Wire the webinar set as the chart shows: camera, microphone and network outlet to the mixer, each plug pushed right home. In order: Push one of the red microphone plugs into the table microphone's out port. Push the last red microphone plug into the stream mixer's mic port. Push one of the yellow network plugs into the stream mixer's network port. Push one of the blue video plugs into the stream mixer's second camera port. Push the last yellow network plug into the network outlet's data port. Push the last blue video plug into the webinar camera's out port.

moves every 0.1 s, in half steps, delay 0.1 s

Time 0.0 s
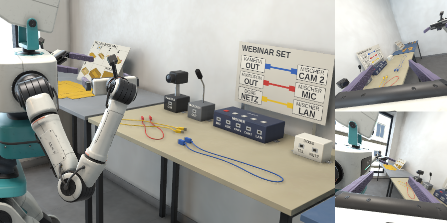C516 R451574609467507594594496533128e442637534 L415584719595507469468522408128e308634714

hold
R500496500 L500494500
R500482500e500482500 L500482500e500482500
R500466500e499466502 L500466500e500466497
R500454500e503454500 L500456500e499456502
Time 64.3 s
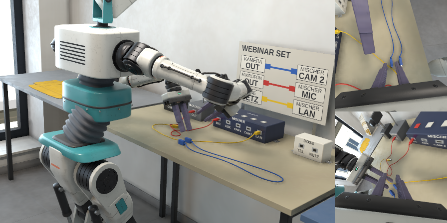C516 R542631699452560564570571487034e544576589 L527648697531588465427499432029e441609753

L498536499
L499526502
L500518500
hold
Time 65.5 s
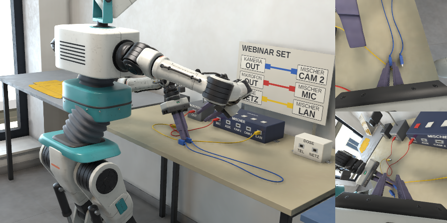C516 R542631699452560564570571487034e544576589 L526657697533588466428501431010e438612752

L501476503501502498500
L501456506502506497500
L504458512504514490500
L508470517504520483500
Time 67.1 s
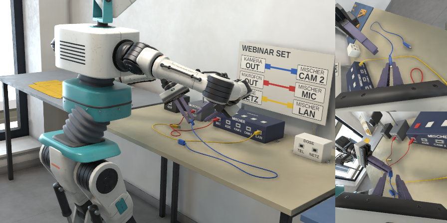C516 R542631699452560564570571487034e544575589 L533640712552571452417554489010e427607767

L509488520507526478500
R498502503 L507490519506524480500
R482506524497498501500 L503492514505518484500
R467510541497496501500 L502494508504512490500
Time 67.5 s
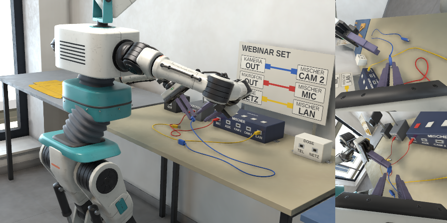C516 R542631699452560564570571487034e544576589 L535638716553564444427568508010e426606768

R476508530
R492502509 L500500500501502498500
L500500500
R500500500
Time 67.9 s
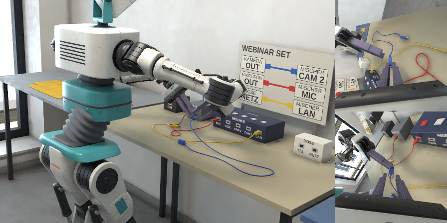C516 R537632705450560562570571487034e546579594 L535637718553562442431571513010e426606768

hold
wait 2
R502502501
hold
R500500500
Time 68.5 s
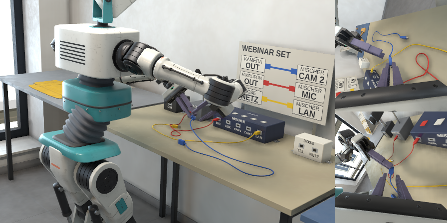C516 R538632705450560562570571487034e546579594 L535637718553562443431571513010e426606768

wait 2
R492510512500498500500
R484518525
R481522530
R482520529501500498500
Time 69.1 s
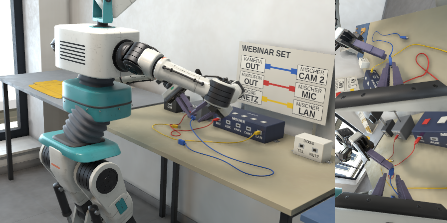C516 R536634708450560562570571488034e546581596 L535637718553562443431571513010e426606768

R486516522
R490512515
hold
R499502502
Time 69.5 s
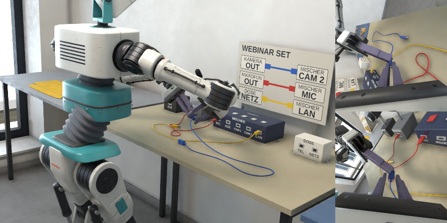C516 R533638713450560562570570488034e547584600 L535637718553562443431571513010e426606768

hold
R500500500500500500466
hold
hold
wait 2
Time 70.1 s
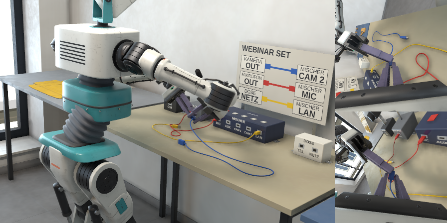C516 R532638713450560562570570488021e547584600 L535637718553562443431571513010e426606768

hold
L500500500500500500514
L500500500500500500510
hold
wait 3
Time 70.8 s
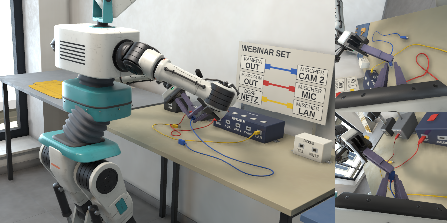C516 R532638713450560562570570488020e547584600 L535637718553562443431571513020e426606768

L492492509
L481478526
R514504497498504496500 L473468535498496503500
R539510494491514485500 L474466533493488507500
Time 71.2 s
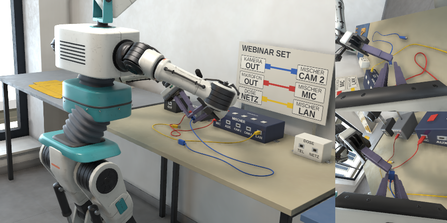C516 R532638713450560562570570488020e547584600 L533635720553562443431571513020e424605770

R556512491486522477500 L480474523491480511500
R561514489486524474500 L489484514489476514500
R561514489487524475500 L494490510486472517500
R561512489487522475500 L495494508485470519500
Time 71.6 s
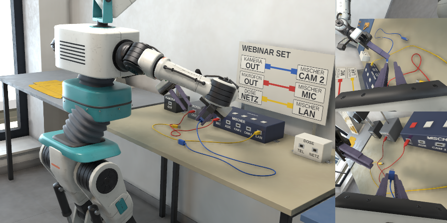C516 R543641711468572562577558472020e547580598 L528629726556563446424565499020e419603774

R561514487485522476500 L495494508485470519500
R561514487485524476500 L496494507486470517500
R561512487486524474500 L496494507486472517500
R561510487486522474500 L493496507488474516500
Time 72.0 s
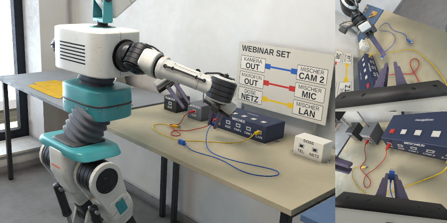C516 R557644709493582557579539453020e548577597 L527627728558566452419553474020e417602775

R561510487485522476500 L496496507490478512500
R561510487486524474500 L497498505494484510500
R561510487487524475500 L497498501496490507500
R560510488486522477500e509506527
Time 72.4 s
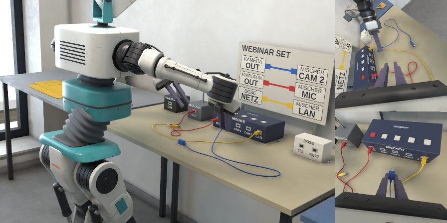C516 R570646706519587547575518437020e549578600 L526627729559568457420541456020e416602776

R555512495489518481500
R549512505493514486500
R538512510494508491500
R525508513
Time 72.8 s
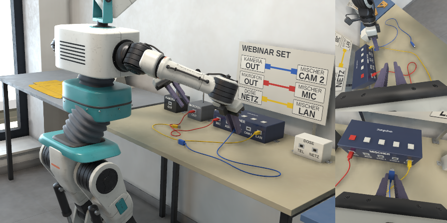C516 R582649705537586536567502426020e551580607 L526627729559569458421540454020e417602776

R517506514
R518502516
R516500515
hold
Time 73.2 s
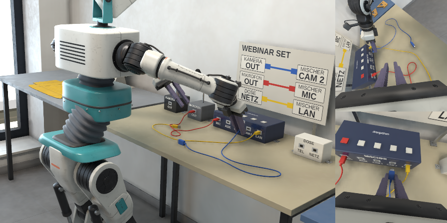C516 R588650708538586534566500425020e551582611 L526627729559569458421540455020e417602776

hold
hold
hold
hold
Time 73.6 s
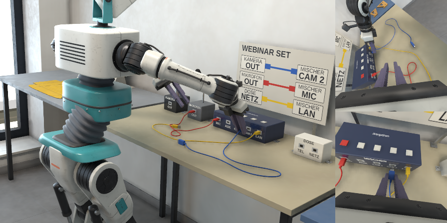C516 R588650709538586534566500425020e552582613 L526627729559569457420540455020e417602776

R506500506
R510500511501500498500
R510498511
R509500508
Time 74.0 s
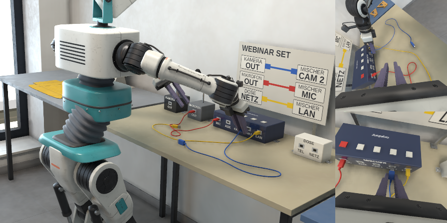C516 R590650710539586534566500425020e552583614 L526627729559569457420540455020e417602776

R507500507
R507500507
R507498507
R509500508
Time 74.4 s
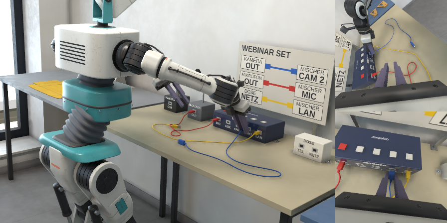C516 R591650712539586534566500425020e552583615 L526627729559569457421540455020e417602776

R512500510
R514500511
R517500514
R517500514
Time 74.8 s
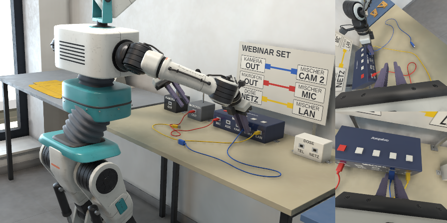C516 R592650713539586534566500425020e552583617 L526626729559569458421540455020e417602776

R514500511
L503502502
hold
hold
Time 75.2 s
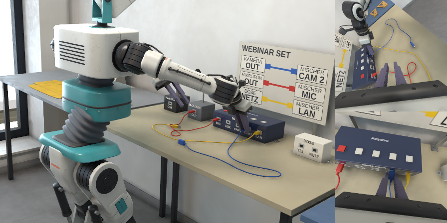C516 R593650713538586534566500425020e552583618 L526626729559569458421540455020e417602776

R508500505
R502500501503500499514
R500500500
hold
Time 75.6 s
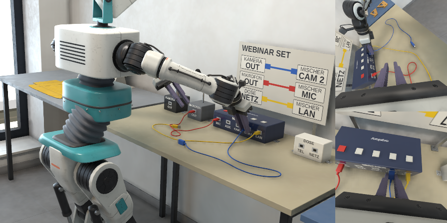C516 R593650713538586534566500425020e552583617 L526627729559569457421540455020e417602776

hold
R497496498 L499502502502500501495
R486476489 L492516505506500513500
R470454481503500502493 L485528509513498525500
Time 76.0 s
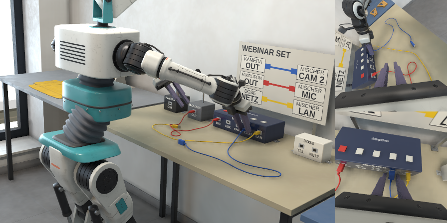C516 R592649713538586534566501425034e552583617 L526627729558570458420539455020e417601776

R453452481507498507500 L481532511517498530500
R438462486514496511500 L478534512516498531500
R424476489520494517500e489478443 L480534513516498531500
R412484493525492521500 L480532513518498531500
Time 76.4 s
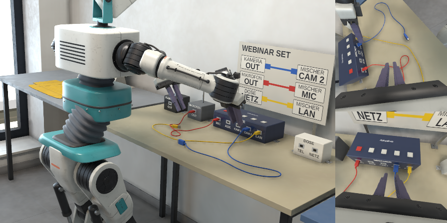C516 R580640709533585542567511427027e551579607 L521635732541585467413525457015e424596776

R408488496525492523500 L480530513518498531500
R405488496527492524500 L480530513517496530500
R405486496527492524500 L480532513515496529500e539490480
R406486495527490524500 L481532511514498526500
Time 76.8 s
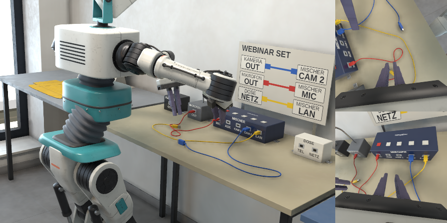C516 R560637708516578560567536435027e547575594 L517642735520596480410510458015e433591774

R408486496528490523500 L486532507510500521500
R408486496528492523500 L491534506507500514500
R412484493525492523500 L495528504505500508500
R423486494522492521500 L497520501
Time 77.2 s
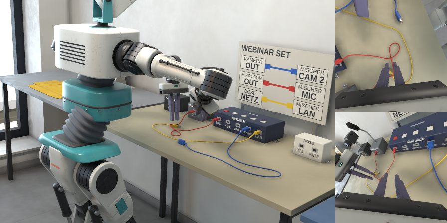C516 R539633706499565576562560449027e542570584 L514649736506599487409500458015e439591770

R443490497517494514500
R462494500511496509500 L500502500
R479498499
hold
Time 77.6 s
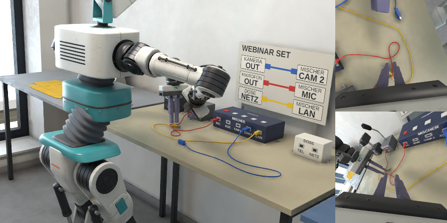C516 R528631706490556582558571459027e539568580 L514651736506599487409500458015e439591769

hold
hold
L499516497500498500500
L498530496
L497532498
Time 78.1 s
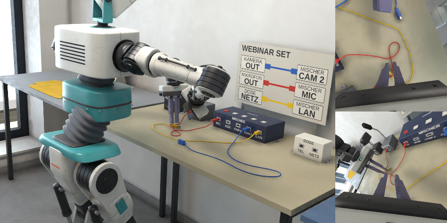C516 R528631705490556582558571459027e539568579 L514652736506599487410500457015e439592769

L498528499
L500522500
L500514500
L500506500
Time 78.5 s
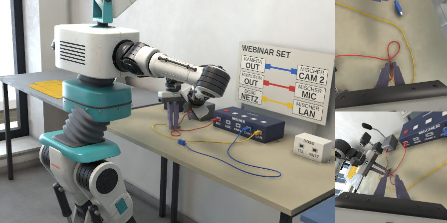C516 R528631706490556582558571459027e539568580 L514658736506599487410500457015e438594768

hold
L500500500500500500485
hold
hold
hold
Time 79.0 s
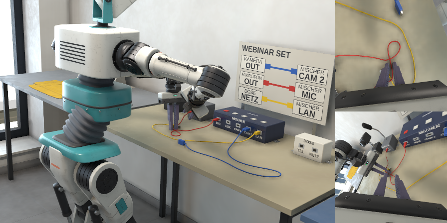C516 R528631706490556582558571459027e539568580 L513659736506599487410500457015e438595768

hold
hold
L500496500
L501474498
L505452496
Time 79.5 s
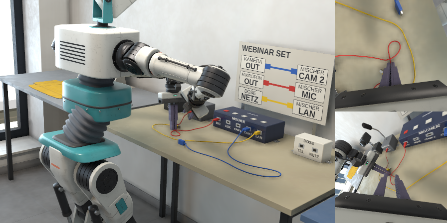C516 R528631706490556582558571459027e539568580 L513659736506599487410500457003e438595768

L509446494
L512452489502500501500
L521464482
L532476480
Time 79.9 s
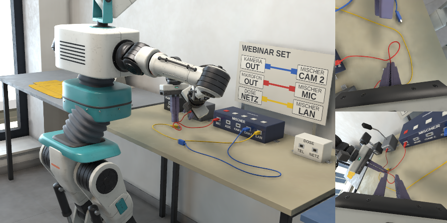C516 R528631706490556582558571459027e539568580 L515648734506599488410500457003e441590768

L540492478
L543506478
L540520483
L534528488
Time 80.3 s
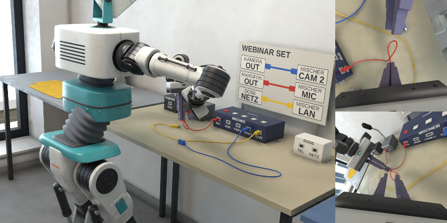C516 R528631706490556582558571459027e539568580 L523646729505599488410499457003e449587762

L523534493
L517534496
L508526498
L502516501
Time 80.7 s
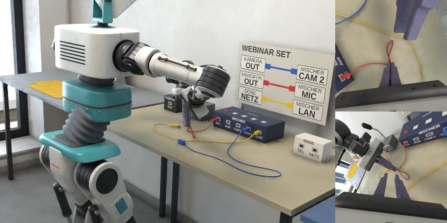C516 R528631706490556582558571459027e539568580 L529653728505599488410500457003e453588757

L499508502
hold
hold
L510504499500506500500
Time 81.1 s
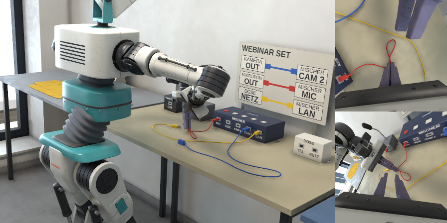C516 R528631706490556582558571459027e539568580 L529655728506599488410500457003e453589756

L518508497498512499500
L522510495498514499500
L521508497500512500515
L514504497500508500500
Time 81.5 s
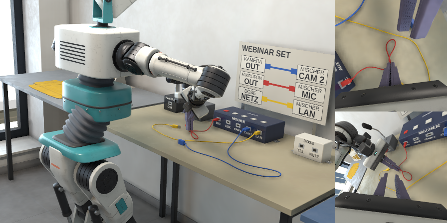C516 R528631706490556582558571459027e539568580 L532656727505599486407500464003e456588753

hold
L500500500501500498500
L499496502
L498480503500496500500
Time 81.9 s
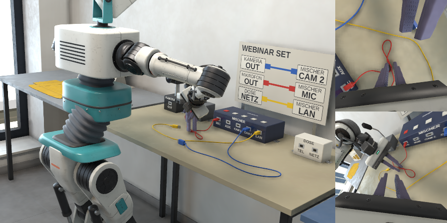C516 R528631706490556582558571459027e539568580 L534657727505599486406500467018e457587751

L497462505498492499507
L492462509498486499500
L487474513498480499500e482506524
L485484516497474498500
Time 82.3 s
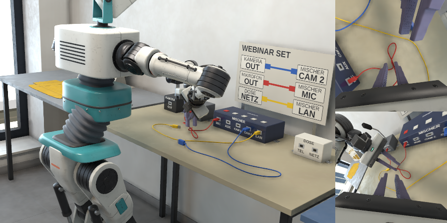C516 R528631706490556582558571459027e539568580 L533651728506599486408500461025e456585755

L483492520497468498500
L482494521497466498500
L482494521497466498500
L482494521497466498500
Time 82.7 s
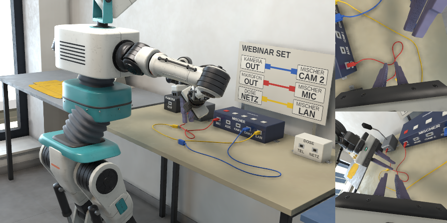C516 R528631706490556582558571459027e539568579 L529648732511598486419501441025e449588761

L482496521497466498500
L480496523498466496500
L480494523498466496500
L482494521497468498500
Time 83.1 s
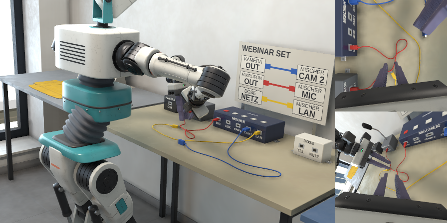C516 R528631706490556582558571459027e539568579 L525647737518598488438502422025e442591767

L482496521497468498500
L484500518497472498500
L489506514498478499500
L492510509500486500500
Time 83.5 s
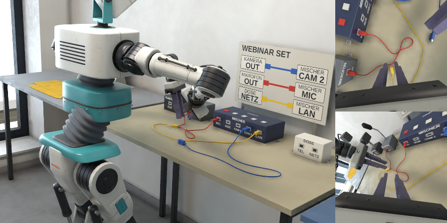C516 R528631706490556582558571459027e539568579 L521646742522597490458501409025e436593771

L495510504500494500500
hold
hold
hold
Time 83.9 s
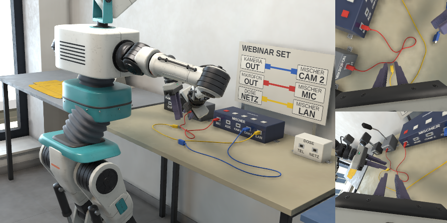C516 R528631706490556582558571459027e539568579 L520648743523597492465500406025e434595771

L490520505499500502500e487516499
L477538509
L483542508
L496538502
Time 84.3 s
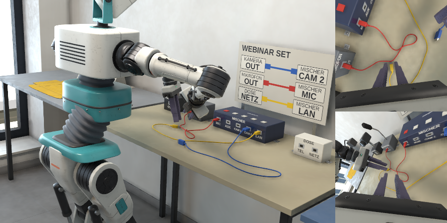C516 R528631706490556582558571459027e539568579 L518652744522597491465500406025e431597771

L504528498
L508516495
L513506494
L516500494
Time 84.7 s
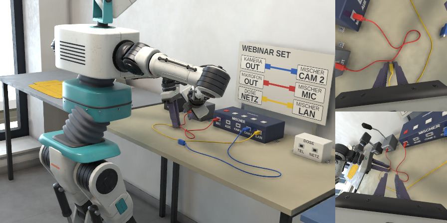C516 R528631706490556582558571459027e539568579 L518658744522597491465500406025e431600770

L512498496
hold
hold
L500500500500498500475
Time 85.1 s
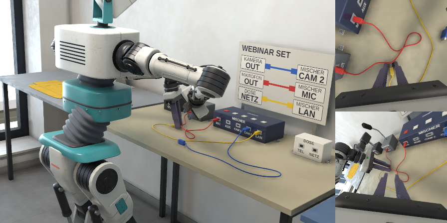C516 R528631706490556582558571459027e539568579 L520658743522597491465500406025e433599769

hold
L500500500
hold
hold
